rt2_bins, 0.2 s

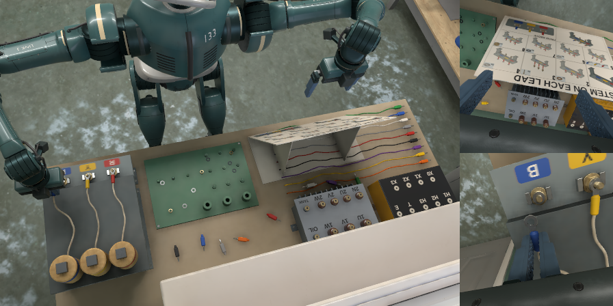R 380 -449 940, 0 0 -100, 2 100 0, 9. L 330 349 1182, 0 0 -100, 0 100 0, 110. Base. Camera 763 -142 1987, -35 20 -92, 25 96 11

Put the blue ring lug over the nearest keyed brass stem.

0 118 137 122 129 128 132 240 128 128 128 128 128 128 0 128 128 128
